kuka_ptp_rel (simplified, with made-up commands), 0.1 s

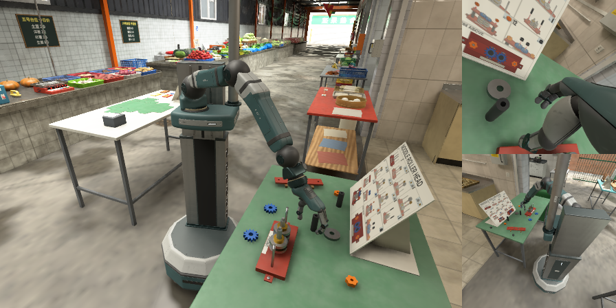R joints -46 67 69 7 0, 545 522 75, -1 0 -100, 70 72 -1, 63, tips 15 8 124, 24 86 125, 6 86 125. Torso joints 729. Base. Camera 1241 354 652, -89 -13 -44, -15 99 1

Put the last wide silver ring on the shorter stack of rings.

PTP_REL {A1 -0.15, A2 -0.54, A3 -0.04, A4 0.60, A5 0.12}
GRIP(63.4)
